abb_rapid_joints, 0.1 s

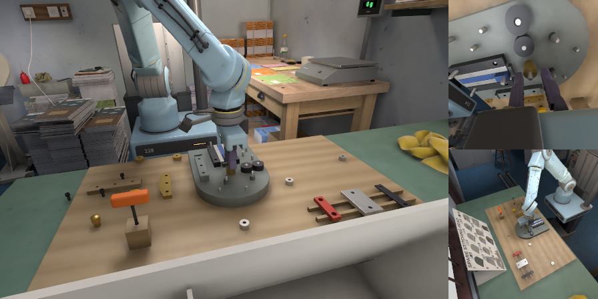R joints 9 40 40 108 -49 53 -53, 520 163 74, 0 0 -100, 100 0 0, 27. Torso joints 505. Camera 1021 46 349, -88 19 -44, 23 97 -4
MoveAbsJ [8.7,39.6,40.1,107.9,-49.0,52.9,-53.3], vmax, fine, tool0;
g_MoveTo 26.7;
Set_torso [505.3];

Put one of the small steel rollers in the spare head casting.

MoveAbsJ [8.0,38.3,41.2,105.1,-47.9,57.2,-55.8], vmax, fine, tool0;
